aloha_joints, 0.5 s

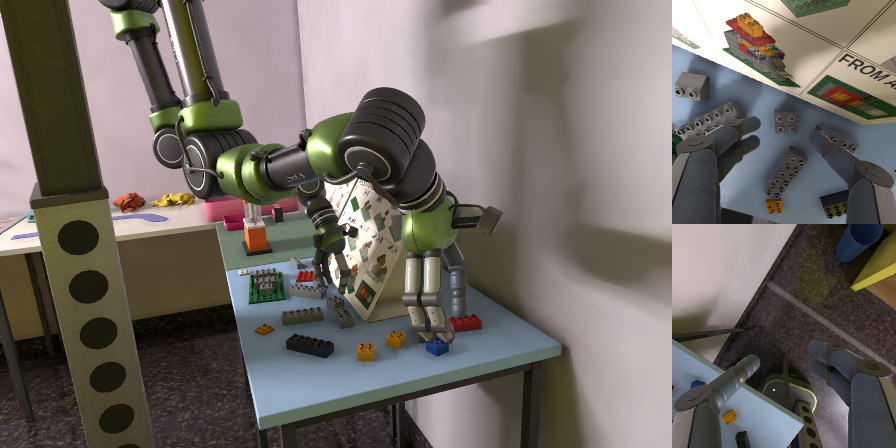R joints 78 7 97 41 -101 81, 248 -652 232, 7 -19 -98, -90 -43 2, 52, tips 0 -35 145, 12 34 146, -12 34 146. L joints -41 5 71 35 -52 118, 390 -108 62, 1 1 -100, 7 -100 -1, 52, tips 0 35 145, 12 -34 146, -12 -34 147. Torso joints 830. Base. Camera -111 -1032 492, 47 84 -26, 86 -50 -6
[-0.708, 0.094, 1.243, 0.609, -0.900, 2.062, 0.41, 0.000, 0.035, 0.145, 0.012, -0.034, 0.146, -0.012, -0.034, 0.147, 1.367, 0.128, 1.692, 0.724, -1.757, 1.419, 0.41, 0.000, -0.035, 0.145, 0.012, 0.034, 0.146, -0.012, 0.034, 0.146, 0.830, 0.000, 0.000, 0.000]

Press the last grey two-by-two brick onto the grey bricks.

[-0.729, 0.098, 1.236, 0.521, -0.829, 2.262, 0.41, 0.000, 0.035, 0.145, 0.012, -0.034, 0.147, -0.012, -0.034, 0.147, 1.367, 0.128, 1.693, 0.724, -1.757, 1.419, 0.41, 0.000, -0.035, 0.145, 0.012, 0.034, 0.147, -0.012, 0.034, 0.146, 0.830, 0.000, 0.000, 0.000]
